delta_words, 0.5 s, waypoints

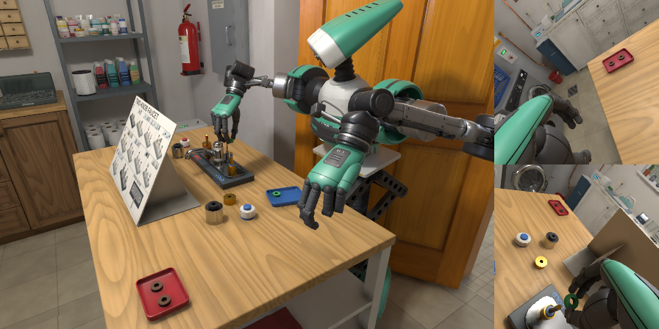R -68 360 968, 1 100 -1, -59 -1 -80, 20, tips 15 30 124, 24 65 125, 6 65 125, -10 40 65, -21 39 58. L 128 347 501, 0 100 0, 75 0 67, 40, tips 14 -19 124, 24 -74 125, 7 -74 125, -10 -40 66, -21 -39 59. Base. Camera 519, -1 43 90, 100 3 0

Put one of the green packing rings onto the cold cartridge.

R right 1 down 30 away 1 tipaway 0 close 2t500500500i500500500m500500500r500500500l500499500 L left 1 up 1 away 1 tipaway 0t500500500i500500500m500500500r500500499l500500500 B500500500
